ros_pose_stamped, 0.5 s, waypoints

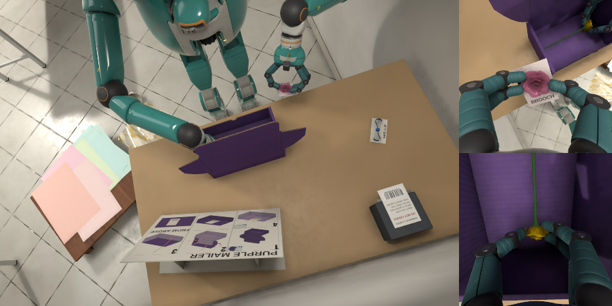R 514 -82 29, 0 20 -98, 100 0 0, 27, tips 0 -24 145, 12 17 146, -12 22 146. L 429 190 175, 43 -25 -87, -51 -86 0, 34, tips 0 28 130, 12 -21 131, -12 -25 131. Base. Camera 894 31 1022, -35 -8 -93, 27 95 -18
right_pose: {position: {x: 0.5145, y: -0.0819, z: 0.0287}, orientation: {x: -0.705, y: -0.702, z: -0.073, w: 0.070}}
right_gripper: {position: 0.0266}
right_thumb: {thumb_x: 0.0000, thumb_y: -0.0241, thumb_z: 0.1454}
right_index: {index_x: 0.0115, index_y: 0.0170, index_z: 0.1462}
right_middle: {middle_x: -0.0115, middle_y: 0.0222, middle_z: 0.1464}
left_pose: {position: {x: 0.4294, y: 0.1898, z: 0.1749}, orientation: {x: 0.932, y: -0.255, z: 0.249, w: 0.067}}
left_gripper: {position: 0.0338}
left_thumb: {thumb_x: 0.0000, thumb_y: 0.0276, thumb_z: 0.1296}
left_index: {index_x: 0.0115, index_y: -0.0215, index_z: 0.1307}
left_middle: {middle_x: -0.0115, middle_y: -0.0251, middle_z: 0.1305}
base: {forward: 0.0000, left: 0.0000, turn_left: 0.000}

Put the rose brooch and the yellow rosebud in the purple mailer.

right_pose: {position: {x: 0.5145, y: -0.0821, z: 0.0289}, orientation: {x: -0.705, y: -0.702, z: -0.073, w: 0.070}}
right_gripper: {position: 0.0381}
right_thumb: {thumb_x: 0.0000, thumb_y: -0.0305, thumb_z: 0.1457}
right_index: {index_x: 0.0115, index_y: 0.0255, index_z: 0.1464}
right_middle: {middle_x: -0.0115, middle_y: 0.0289, middle_z: 0.1467}
left_gripper: {position: 0.0191}
left_thumb: {thumb_x: 0.0000, thumb_y: 0.0248, thumb_z: 0.1287}
left_index: {index_x: 0.0115, index_y: -0.0199, index_z: 0.1295}
left_middle: {middle_x: -0.0115, middle_y: -0.0223, middle_z: 0.1296}
base: {forward: 0.0001, left: 0.0002, turn_left: 0.000}
